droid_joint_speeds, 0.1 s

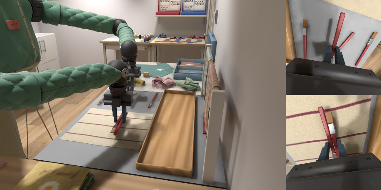R joints 64 53 -81 114 -110 85 -26, 678 -236 41, 0 0 -100, 100 -5 0, 25. L joints 74 34 -91 111 -106 85 -19, 675 36 72, 0 -1 -100, -99 10 0, 11. Torso joints 716. Base. Camera 875 -1063 494, -11 92 -38, 99 12 -1

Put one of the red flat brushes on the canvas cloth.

[-0.04, -0.06, -0.01, -0.06, -0.04, -0.02, 0.14, 0.80, 0.00, 0.00, 0.00, 0.00, 0.00, 0.00, 0.00, 0.92, 0.000, 0.000, 0.000, 0.00]
